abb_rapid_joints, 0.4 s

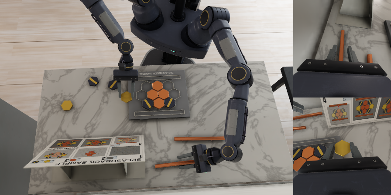R joints 19 46 43 117 43 -36 98, 556 -41 93, 73 33 -60, 41 -91 0, 48. L joints 32 74 44 26 -9 70 96, 731 309 54, 40 -67 -62, -86 -52 0, 33. Torso joints 537. Base. Camera 897 208 1091, -34 -15 -93, -41 91 1
T_ROB_R: MoveAbsJ [18.7,46.3,42.9,116.7,43.3,-35.5,98.1], vmax, fine, tool0;
T_ROB_R: g_MoveTo 48.5;
T_ROB_L: MoveAbsJ [31.7,74.1,43.7,25.9,-9.2,70.4,95.5], vmax, fine, tool0;
T_ROB_L: g_MoveTo 33.5;
Set_torso [537.0];
Set_base [0.0,0.0,0.0];

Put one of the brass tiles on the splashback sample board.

T_ROB_R: MoveAbsJ [13.5,53.2,44.3,123.6,37.3,-47.9,105.1], vmax, fine, tool0;
T_ROB_R: g_MoveTo 38.4;
Set_base [0.0,0.1,0.0];
